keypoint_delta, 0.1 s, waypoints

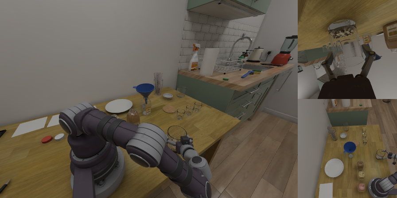R 120 347 302, -2 45 89, -100 0 -2, 77. Camera 1155, 0 47 88, 100 0 0

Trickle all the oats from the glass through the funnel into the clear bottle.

R500474502483500500517500500
